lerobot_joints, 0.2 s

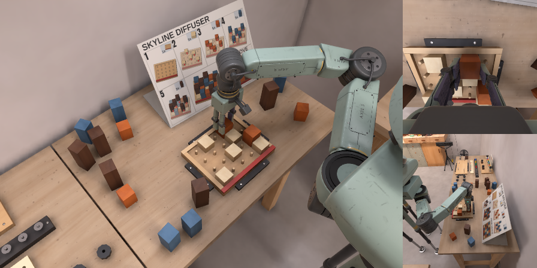R joints 62 106 -76 120 -69 93 -124, 622 7 932, 0 0 -100, 8 -100 0, 39. Torso joints 619. Base. Camera 168 457 1749, 46 -36 -81, -62 -79 0
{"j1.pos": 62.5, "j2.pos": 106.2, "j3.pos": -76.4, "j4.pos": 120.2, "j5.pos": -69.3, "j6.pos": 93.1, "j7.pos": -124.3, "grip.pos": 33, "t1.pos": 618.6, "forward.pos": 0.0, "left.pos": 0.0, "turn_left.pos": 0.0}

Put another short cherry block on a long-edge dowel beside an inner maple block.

{"j1.pos": 62.5, "j2.pos": 106.1, "j3.pos": -76.6, "j4.pos": 120.3, "j5.pos": -69.4, "j6.pos": 92.9, "j7.pos": -124.3, "grip.pos": 25, "t1.pos": 618.2, "forward.pos": 0.0, "left.pos": 0.0, "turn_left.pos": 0.0}
